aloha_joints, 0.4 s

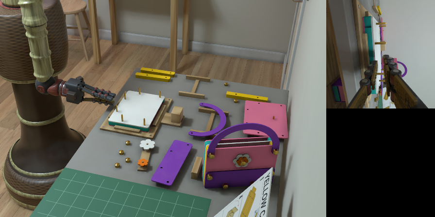R joints 8 51 66 67 -49 -88 87, 609 127 51, 75 65 -8, 6 6 100, 14. Torso joints 357. Base. Camera 1889 -445 973, -69 44 -57, 54 84 0
[0.148, 0.886, 1.152, 1.162, -0.862, -1.529, 1.523, 0.11, 0.357, 0.000, 0.000, 0.000]

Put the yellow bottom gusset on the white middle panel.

[0.155, 0.828, 1.149, 1.204, -0.852, -1.516, 1.538, 0.32, 0.357, 0.000, 0.000, 0.000]
